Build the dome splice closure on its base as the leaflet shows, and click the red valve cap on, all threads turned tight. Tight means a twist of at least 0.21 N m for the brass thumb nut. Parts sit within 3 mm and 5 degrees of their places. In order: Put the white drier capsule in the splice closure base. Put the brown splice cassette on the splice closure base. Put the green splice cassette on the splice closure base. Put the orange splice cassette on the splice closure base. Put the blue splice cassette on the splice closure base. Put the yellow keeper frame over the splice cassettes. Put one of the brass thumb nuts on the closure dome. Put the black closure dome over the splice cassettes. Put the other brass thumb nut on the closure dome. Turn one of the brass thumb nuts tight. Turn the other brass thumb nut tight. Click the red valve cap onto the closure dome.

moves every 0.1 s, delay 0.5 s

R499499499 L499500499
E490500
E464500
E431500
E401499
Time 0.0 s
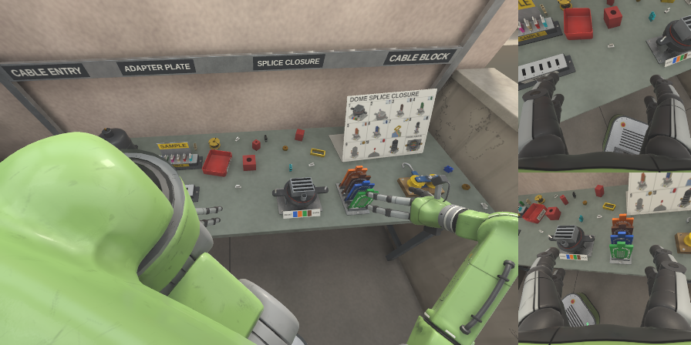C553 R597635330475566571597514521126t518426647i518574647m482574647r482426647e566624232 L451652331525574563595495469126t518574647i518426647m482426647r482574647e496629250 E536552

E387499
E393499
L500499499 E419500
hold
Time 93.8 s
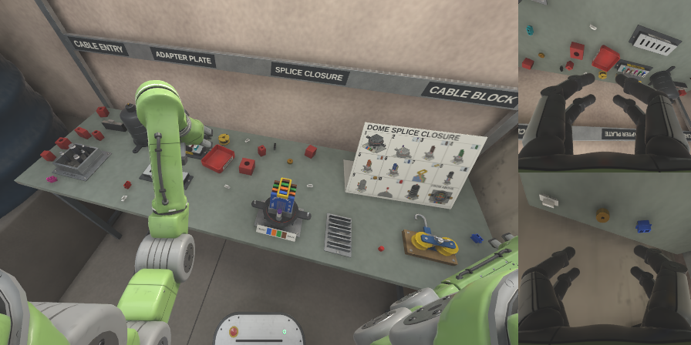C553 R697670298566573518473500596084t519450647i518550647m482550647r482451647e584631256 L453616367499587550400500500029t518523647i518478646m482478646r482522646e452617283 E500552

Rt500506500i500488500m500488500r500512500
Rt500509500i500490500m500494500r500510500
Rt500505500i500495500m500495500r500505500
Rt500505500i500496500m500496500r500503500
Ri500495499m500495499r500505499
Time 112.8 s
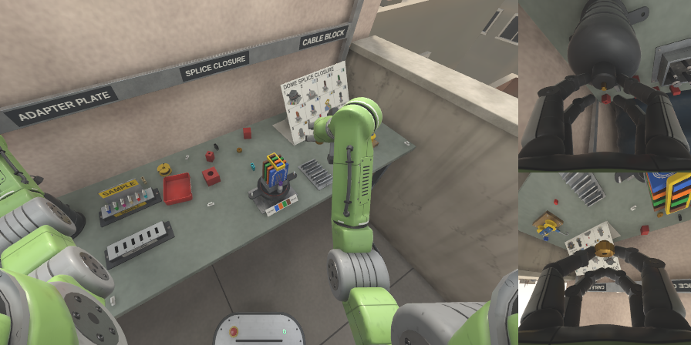C553 R549615378500573568400500500019t519483645i518518646m482505645r482496645e550618275 L311647334460591493518500402034t518523647i518473647m482479647r482521647e395597289 E500552

Lm500505500r500495500
Lm500505500r500495500
Lm500505500r500495500
Lm500505500r500495500
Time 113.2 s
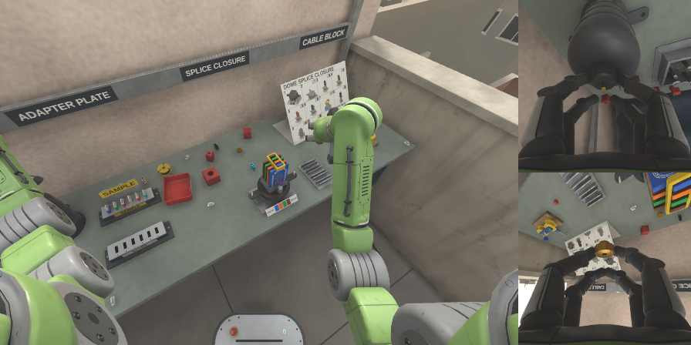C553 R549615378500573568400500500019t518483645i518518646m482505645r482496645e550618275 L311647334460591493518500402035t518524647i518473647m482484647r482516647e395597289 E500552

Lt500498499i500502499m500501499r500499499
Lt500488496i500516495m500513493r500487493
Lt500479491i500530488m500526484r500474484
Lt500473488i500538483m500533478r500468478
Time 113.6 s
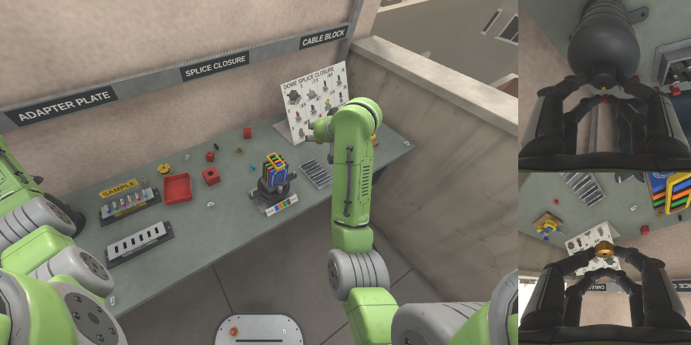C553 R549615378500573568400500500019t518483645i518518646m482505645r482496645e550618275 L311647334460591493518500402035t518523647i518473647m482490647r482510647e395597289 E500552

Lm500531479
hold
hold
hold
hold
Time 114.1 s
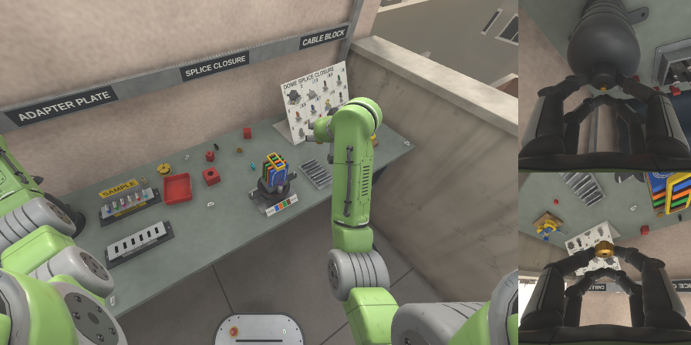C553 R549615378500573568400500500019t518483645i518518646m482505645r482496645e550618275 L311647334460591493518500402030t518521646i518475646m482495645r482505645e395597289 E500552

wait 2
L502495499
L502491499
L501483499
L503475499501501500500
L512466502501504500500
L522462506500508500500
L532461510500512500500
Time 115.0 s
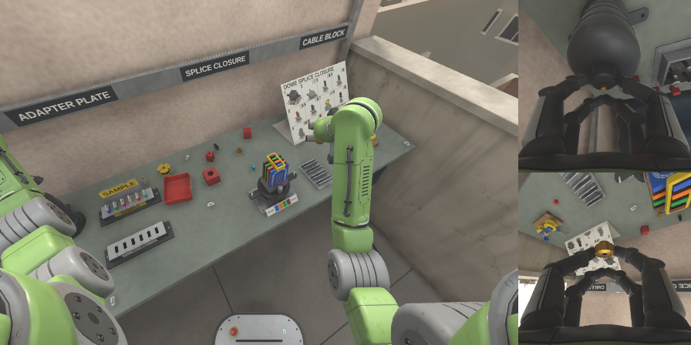C553 R549615378500573568400500500019t518483645i518518646m482505645r482496645e551618275 L311647334460591492518500402029t518520646i518475646m482495645r482505645e396597289 E500552

L539462513500515500500
L541463514500517500500
L541463515499517499500
Rt501524488i499465481 L541463515499517499500
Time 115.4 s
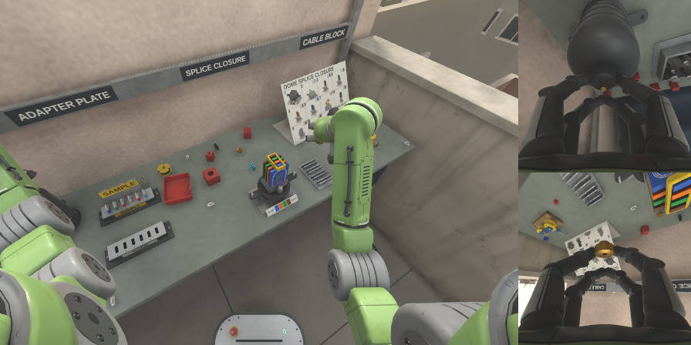C553 R549615377500573568400500500019t518483645i518518646m482505645r482496645e551618275 L313639334460591494515501401029t518520646i518475646m482495645r482505645e397595288 E500552

Ri499465481 L542463515500517499500
Ri499465481 L543465515500517499500
Ri499465481 L545467516500517499500
Ri499465481 L547472517500517499500e517491506
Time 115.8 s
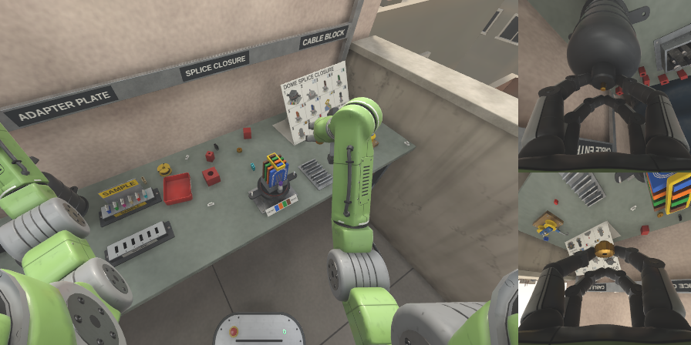C553 R549615378500573568400500500019t518483645i518518646m482505645r482496645e550618275 L327623340459591503495501400029t518520646i518475646m482495645r482505645e404597288 E500552

Ri499465481 L549476517500517500500
Ri499465481 L550481518500517500500
Ri499465481e500501501 L551485519499518499500e523487501
Ri499465481e500502502 L552488519499518499500e523487500
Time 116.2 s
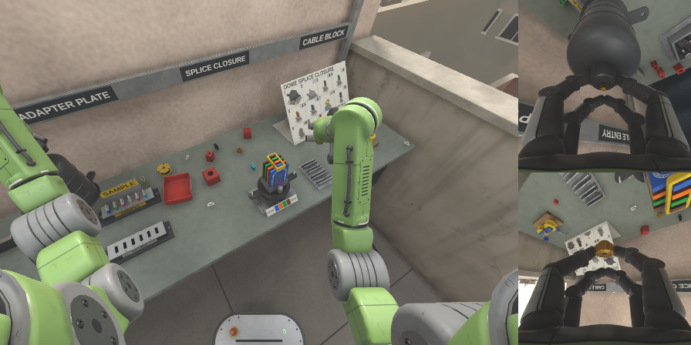C553 R549615378500573568400500500019t519483645i518518646m482505645r482496645e550618275 L344609347461591512470500404029t518520646i518475646m482495645r482505645e411593289 E500552

Ri499465481e500502502 L553490519500517499500e523491501
Ri499465481 L552492519500516499500
Ri499465481 L552492519500517499500
Ri499465481 L552492519500517499500
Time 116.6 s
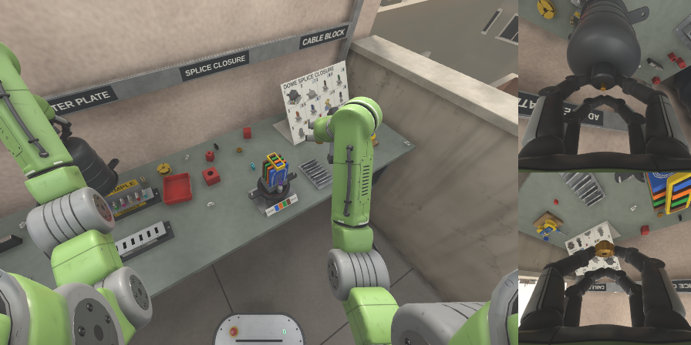C553 R549615378500573568400500500019t519483645i518518646m482505645r482496645e550618275 L364599355464591522448500415029t518520646i518475646m482495645r482505645e419590291 E500552

Ri499465481 L551492519500517500500
Ri499465481 L551491519500517500500
Ri499465481 L551491518500517499500
Ri499465481 L551491518500516499500
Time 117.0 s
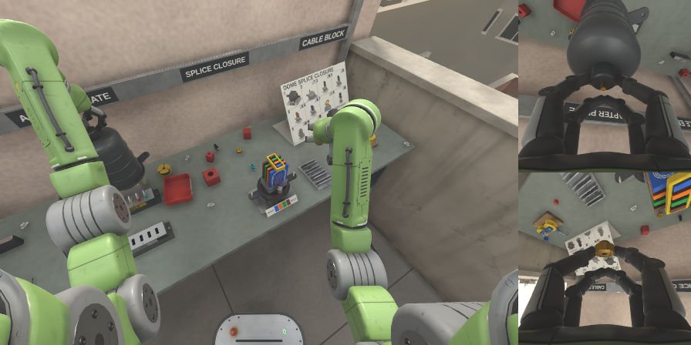C553 R549616377500573568400500500019t519483645i518518646m482505645r482496645e550620275 L385596364471591529428500430029t518520646i518475646m482495645r482505645e429588291 E500552

Ri499465481 L551492518500516500500
Ri499465481 L551492519501517500500
Ri499465481 L551491519501517499500
Ri499465481 L551491518500517499500
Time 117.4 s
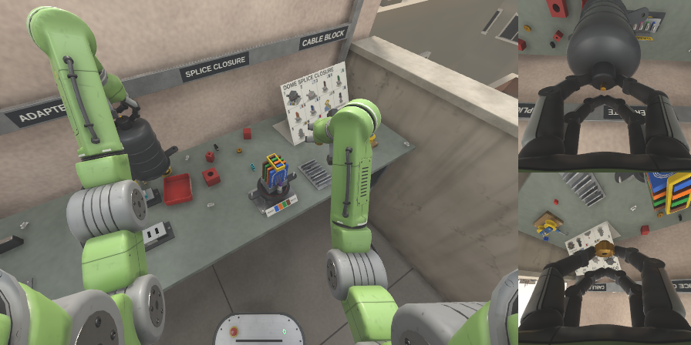C553 R549616377500573568400500500019t519483645i518518646m482505645r482496645e550620275 L407594373479591535413499450029t518520646i518475646m482495645r482505645e437586294 E500552

Ri499465481 L549492518500516500500
Ri499465481 L541493515500514500500
Ri499465481 L530494510501510499500
Ri499465481 L516495504501505499500
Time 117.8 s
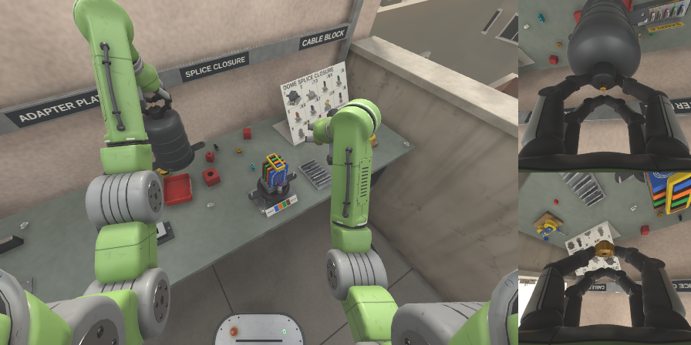C553 R549616377500573568400500500019t519483645i518518646m482505645r482496645e550620275 L429591382488591539404499472029t518520646i518475646m482495645r482505645e444583298 E500552

Ri499465481
Ri499465481
Ri499465481
Ri499465481
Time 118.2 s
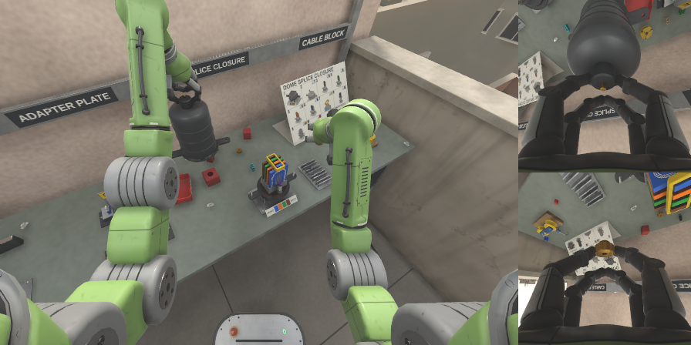C553 R549616377500573568400500500019t519483645i518518646m482505645r482496645e550620275 L449588390497592540400499495029t518520646i518475646m482495645r482505645e451578303 E500552

Ri499465481
Ri499465481 L500499498
Ri499465481
Ri499465481 L499499498
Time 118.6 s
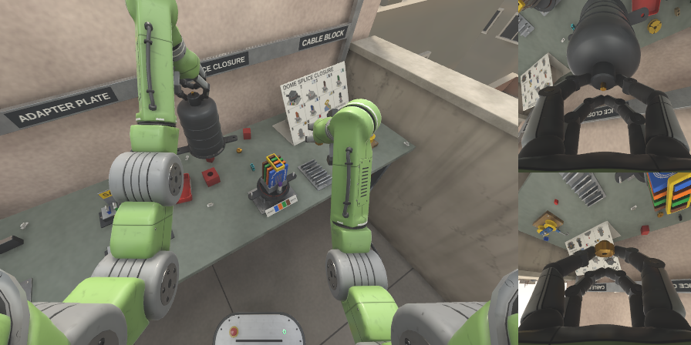C553 R549616377500573568400500500019t519483645i518518646m482505645r482496645e550620275 L453588391500591541400500499029t518520646i518475646m482495645r482505645e452578304 E500552

Ri499465481
Ri499465481
Ri499465481
Rt500524489i499465481 B498496500
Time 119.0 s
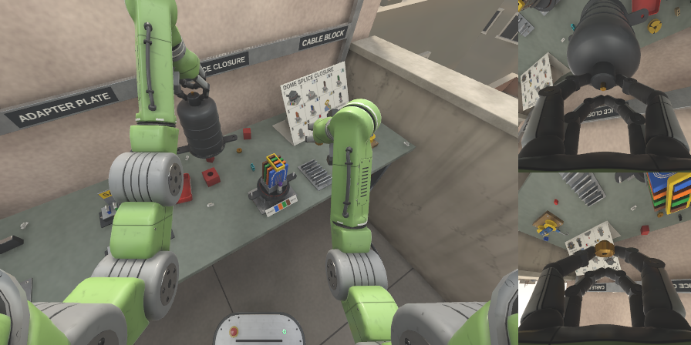C553 R549616377500573568400500500019t519483645i518518646m482505645r482496645e550620275 L453588391500591541400500499029t518520646i518475646m482495645r482505645e452578304 E500552

Ri499465481 B492486500
Ri499465481 B484472501
Ri499465481 L506495494500501501500 B477461501
Ri499465481 B473455500
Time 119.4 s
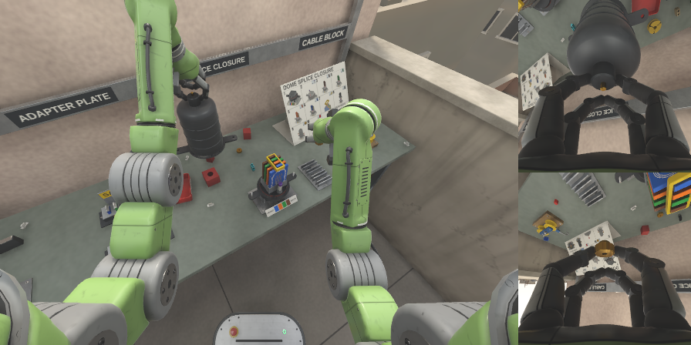C553 R549616377500573568400500500019t519483645i518518646m482505645r482496645e550620275 L453588392500591541400500499029t518520646i518475646m482495645r482505645e452578304 E500552

Ri499465481 L508495494 B473455500
Ri499465481 B476460501
Ri499465481 B483471501
Ri499465481 L491503504 B492487500
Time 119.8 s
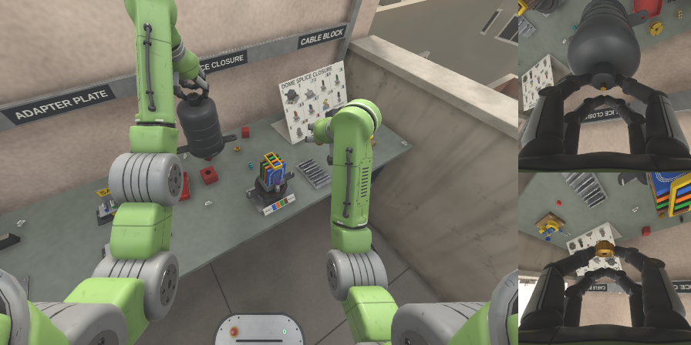C553 R550616376501573568400501500019t519483645i518518646m482505645r482496645e553620273 L454589391501591541400501499029t518520646i518475646m482495645r482505645e456578302 E500552

Ri499465481
Ri499465481
Ri499465481
Ri499465481
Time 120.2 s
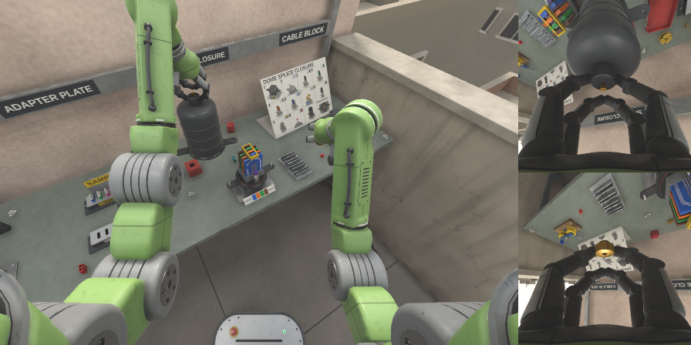C552 R548616378500573569400500500019t519483645i518518646m482505645r482496645e547620277 L452587392499591541400499500029t518520646i518475646m482495645r482505645e449578306 E500552

Ri499465481
Ri499465481
Ri499465481
Ri499465481
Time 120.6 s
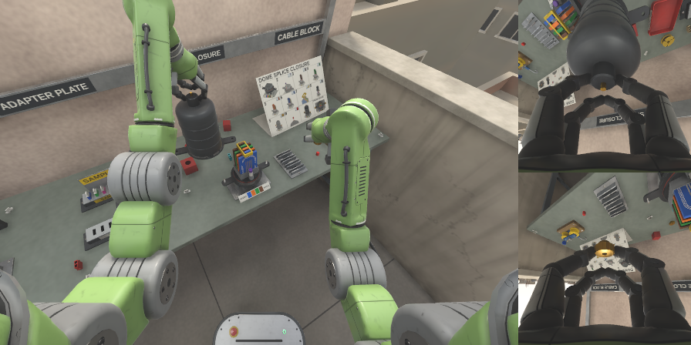C553 R548617378500573568400500500019t519483645i518518646m482505645r482496645e549620275 L452589392500591541400500500029t518520646i518475646m482495645r482505645e451578305 E500552

Ri499465481
Ri499465481
Ri499465481 L503495498500499500500
L515489497500498500500
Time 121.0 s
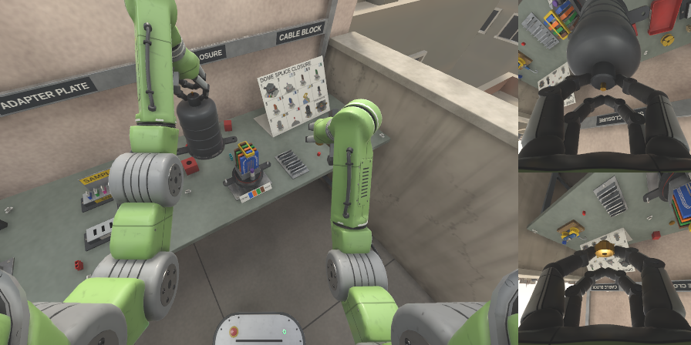C553 R549616377500573568400500500019t519483645i518518646m482505645r482496645e549620275 L453587391500591541400500500029t518520646i518475646m482495645r482505645e452578305 E500552

L528484498501496500500
L541483499501493500500
L548487501500491500500
L549495501500492500500
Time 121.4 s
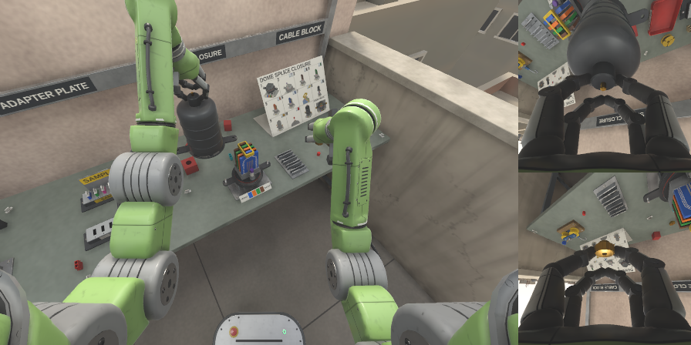C553 R549617377500573568400500500019t519483645i518518646m482505645r482496645e550620275 L453588391500591541400500500029t518520646i518475646m482495645r482505645e453578304 E500552

L546504501501492500500
L540512500501493500500
L530516499501494500500
L517517498
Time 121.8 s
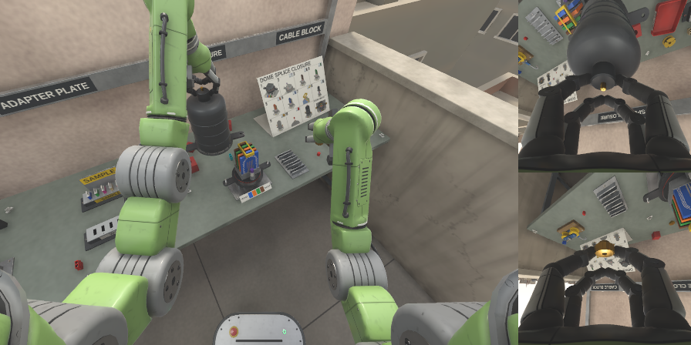C553 R549616377500573568400500500019t519483645i518518646m482505645r482496645e550620275 L463583392497591541400500494029t518520646i518475646m482495645r482505645e458574305 E500552

L508516498500499500500
L502514498
L499514498
L498517498
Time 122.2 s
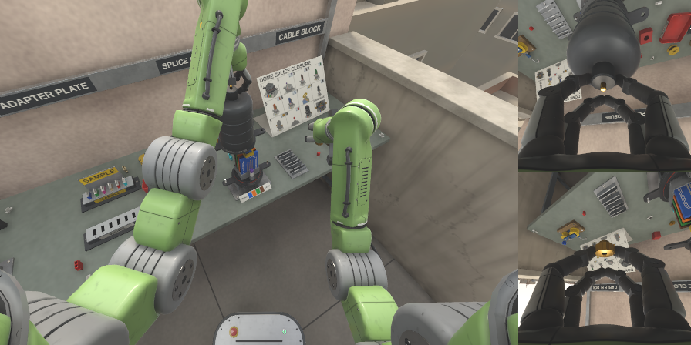C553 R549616377500573568400500500019t519483645i518518646m482505645r482496645e549620275 L482585393492591541402500482029t518520646i518475646m482495645r482505645e469571305 E500552

Re500499502 L499521498e499520500
L499522498
L499522498
L499522498
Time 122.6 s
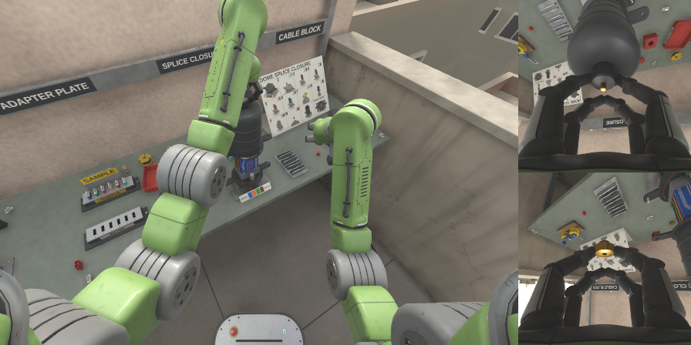C553 R549616377500573568400500500019t519483645i518518646m482505645r482496645e549620275 L487592393491591541402499479029t518520646i518475646m482495645r482505645e472576305 E500552

L500522498
L500522498
L500521498
L499517498
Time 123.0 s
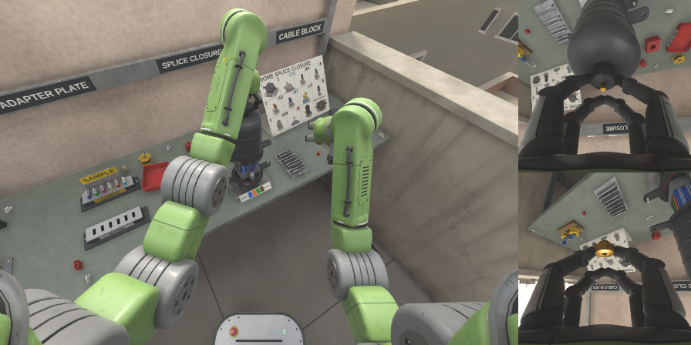C553 R549616377500573568400500500019t519483645i518518646m482505645r482496645e550619275 L487601393491591541402499479029t518520646i518475646m482495645r482505645e472583304 E500552

L499510499
L499504498
hold
hold
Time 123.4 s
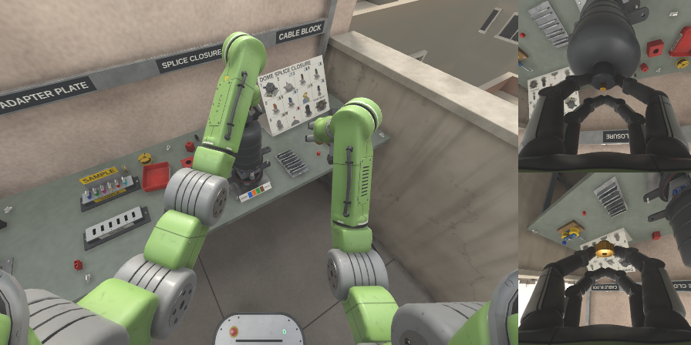C553 R549616377500573568400500500019t519483645i518518646m482505645r482496645e550619275 L487611393491591541402499479029t518520646i518475646m482495645r482505645e472590302 E500552

hold
hold
L500498499
L501500498499499500500
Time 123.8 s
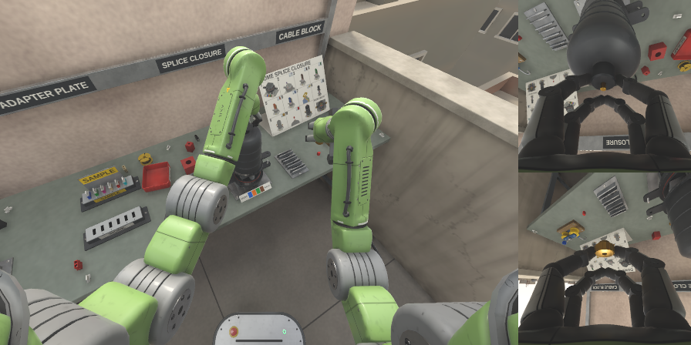C553 R549616377500573568400500500019t519483645i518518646m482505645r482496645e550619275 L487617393491591541402499479029t518520646i518475646m482495645r482505645e471593301 E500552

L502501498
L501503498
L500503498500500499500
L499504498
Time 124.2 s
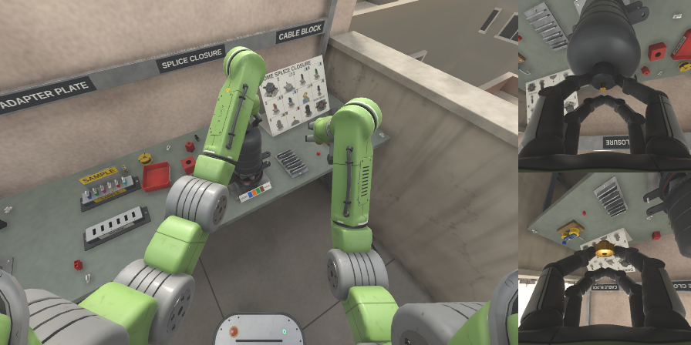C553 R549616377500573568400500500019t519483645i518518646m482505645r482496645e550619275 L487617393491591541402499479029t518520646i518475646m482495645r482505645e471594301 E500552

L499503498
L499504498
L500504498
L500504498
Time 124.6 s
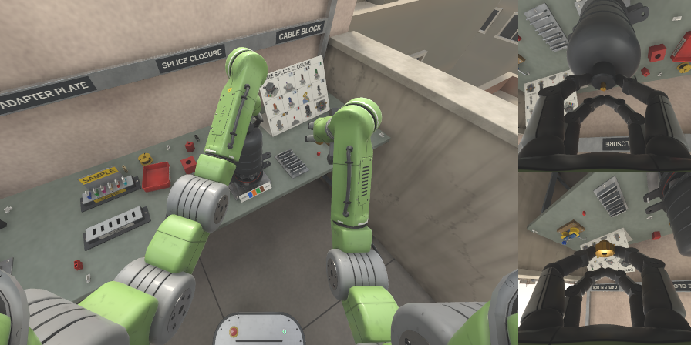C553 R549616377500573568400500500019t519483645i518518646m482505645r482496645e550619275 L488618393490591540402499478029t518520646i518475646m482495645r482505645e472593301 E500552

L500503498
L499503498
L499504498
L499504498
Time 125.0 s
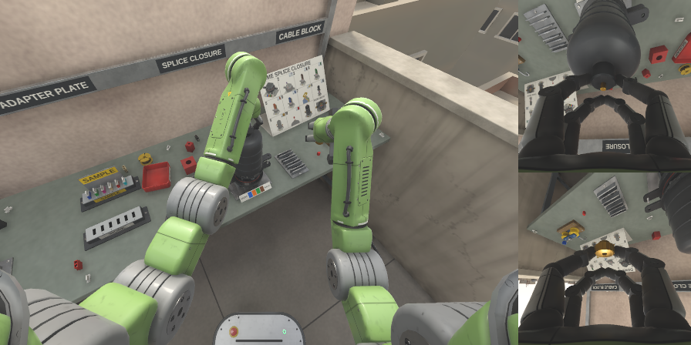C553 R549616377500573568400500500019t519483645i518518646m482505645r482496645e550619275 L488620393491591540402500478029t518520646i518475646m482495645r482505645e471595301 E500552

L500503499
L500503499
L499504498
L499504498
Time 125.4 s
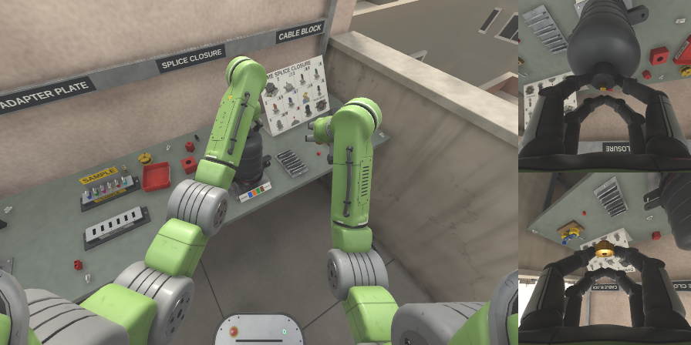C553 R549616377500573568400500500019t519483645i518518646m482505645r482496645e550619275 L488622393491591540402500478029t518520646i518475646m482495645r482505645e471596300 E500552

L499504498
L500504498
L500504498
L500503498
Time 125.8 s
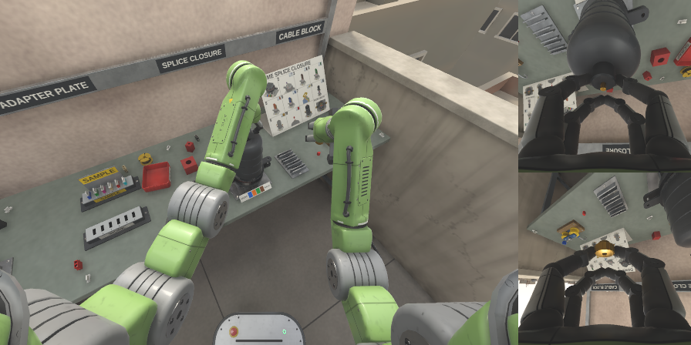C553 R549616377500573568400500500019t519483645i518518646m482505645r482496645e550619275 L488625393491591540402500478029t518520646i518475646m482495645r482505645e471597300 E500552

L499503499
L499503499
L499503498
hold
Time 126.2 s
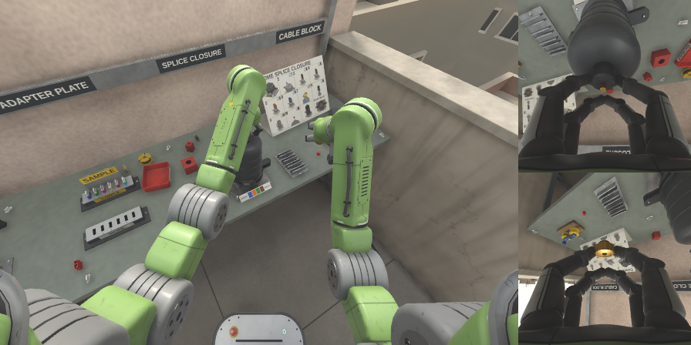C553 R549616377500573568400500500019t519483645i518518646m482505645r482496645e550619275 L488627393491591540402500478029t518520646i518475646m482495645r482505645e471599300 E500552

hold
L500500499t500479491i500532486m500527483r500473483
L500501499t500491497i500514496m500512494r500488494
Lt500501500i500500501m500500501r500500501
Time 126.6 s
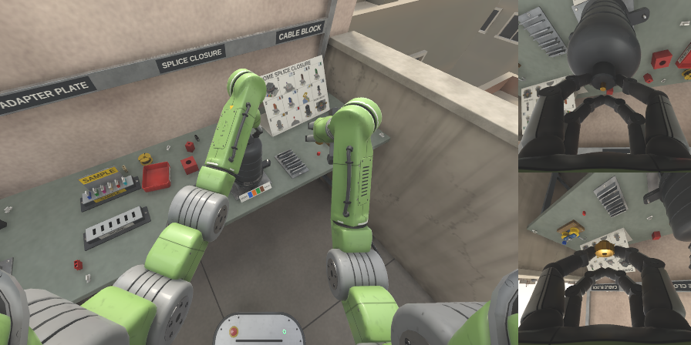C553 R549616377500573568400500500019t519483645i518518646m482505645r482496645e550619275 L488629393491591540402500478029t518520646i518475646m482495645r482505645e471600299 E500552

L500500498i500499500m500499500r500501500
Lt500501500i500498500m500499500r500501500
Lt500501500i500498500m500498499r500502499
L500498499t500503500i500496500m500496500r500504500
L500497499t500511500i500490500m500483501r500517501
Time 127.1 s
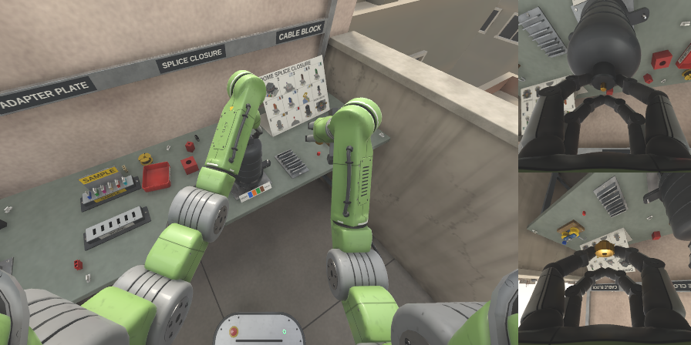C553 R549616377500573568400500500019t519483645i518518646m482505645r482496645e550619275 L488630393491591540402500478030t518522646i518475646m482495645r482505645e471600299 E500552

L500495499t500514500i500488500m500476501r500523501
L499494499t500509500i500492500r500520501
L499488498t500502500i500497500r500513500
L499481498t500497500i500502500
L497470497501502500500i500503500m500498500
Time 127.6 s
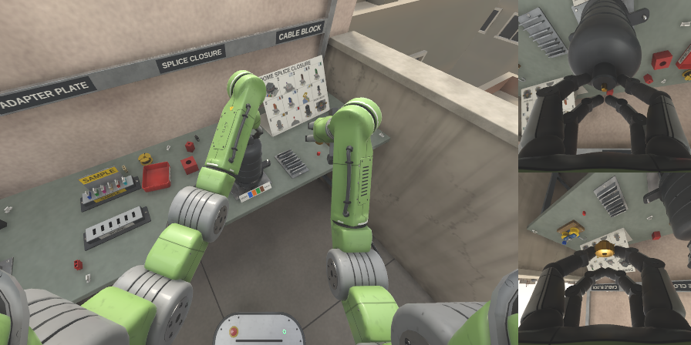C553 R549616377500573568400500500019t519483645i518518646m482505645r482496645e550619275 L488630393491591540402500478038t518526646i518472646m482491645r482510645e471600299 E500552

L491464493502504501500i500504500
L476473482502505500500t500499500m500499500
L462490471503506500500
L454499466503507500500
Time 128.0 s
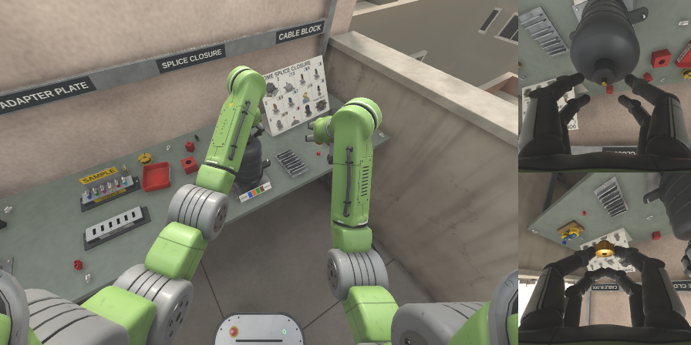C553 R549616377500573568400500500019t519483645i518518646m482505645r482496645e550619275 L488626393491591540402500478057t518536647i518463646m482469646r482531647e471599300 E500552

L453500465503507500500
L454501466502507501500
L456503467502506501500
L463503472502505501500
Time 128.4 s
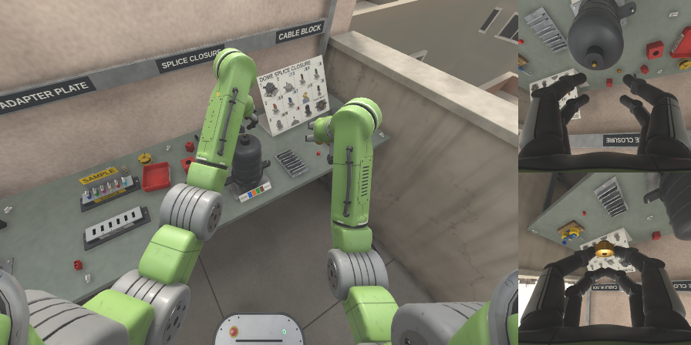C553 R548616377500573568400500500019t519483645i518518646m482505645r482496645e549619275 L481615388493590543401500484051t518533647i518466646m482468646r482533646e468596298 E500552

L473503479501504500500
L485502488500502500500
hold
hold
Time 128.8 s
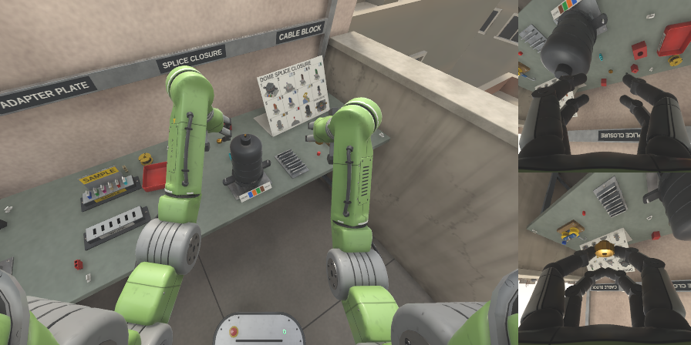C553 R549616378500573568400500500019t519483645i518518646m482505645r482496645e550619276 L463615375498588548400500495051t518533647i518466646m482467646r482533646e458606285 E500552

L500500499
B500500499
B506499494
B517498484
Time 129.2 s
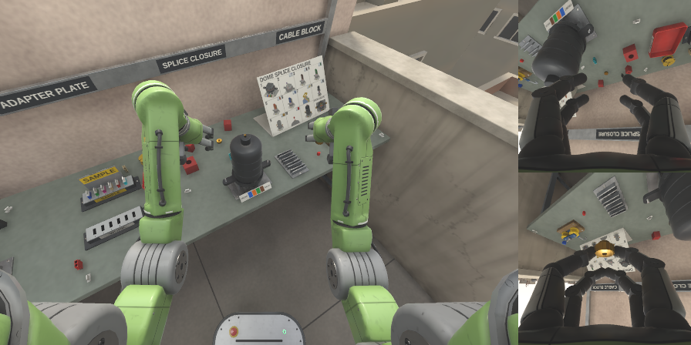C553 R549616378500573568400500500019t519483645i518518646m482505645r482496645e550619276 L453616368500586550400500499051t518533647i518466646m482467646r482533646e452610277 E500552

B529496472
B538494463
B545493457
B548493454
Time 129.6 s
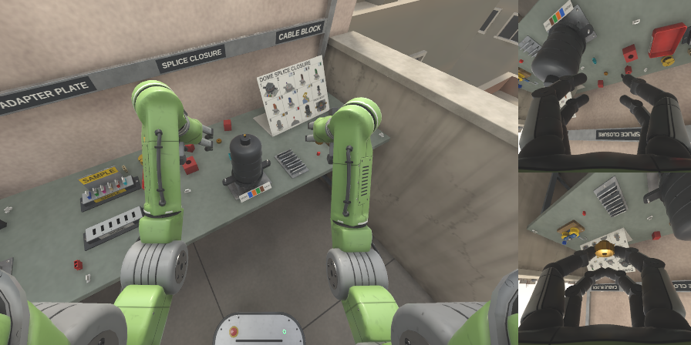C553 R549616378500573568400500500019t519483645i518518646m482505645r482496645e550619276 L453616368500587550400500499051t518533647i518466646m482467646r482533646e452610276 E500552

B547493454
B542493458
B534494465
B524496476
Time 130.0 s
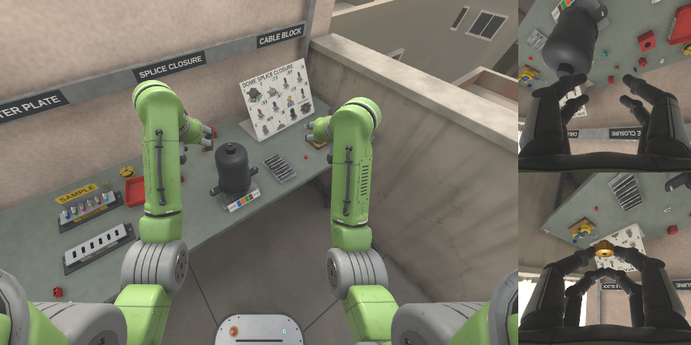C552 R549615378500573568400500500019t519483645i518518646m482505645r482496645e549619276 L453616369500587550400500499051t518533647i518466646m482467646r482533646e452610275 E500552

B513498487
hold
hold
hold
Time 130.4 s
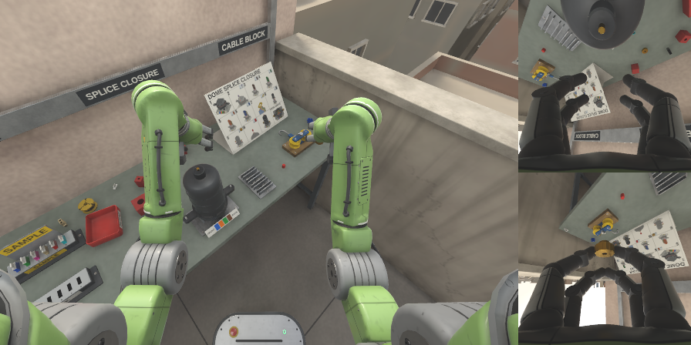C553 R549616377500573568400500500019t519483645i518518646m482505645r482496645e549619272 L453616367500587549400500499051t518533647i518466646m482467646r482533646e451610272 E500552

hold
hold
hold
hold
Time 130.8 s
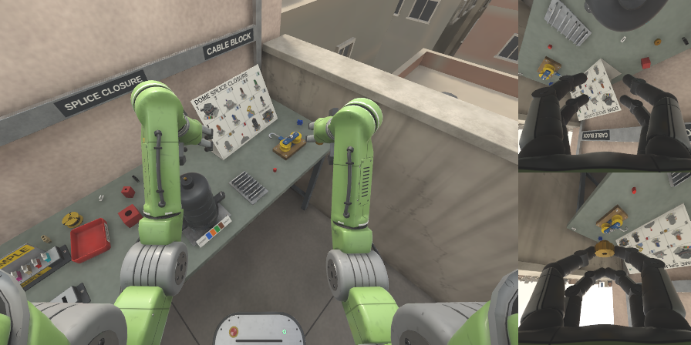C553 R548616377500573568400500500019t519483645i518518646m482505645r482496645e549619274 L452616367499587550400500499051t518533647i518466646m482467646r482533646e452610275 E500552

hold
hold
hold
L491507502t500497500i500503500m500503500r500497500
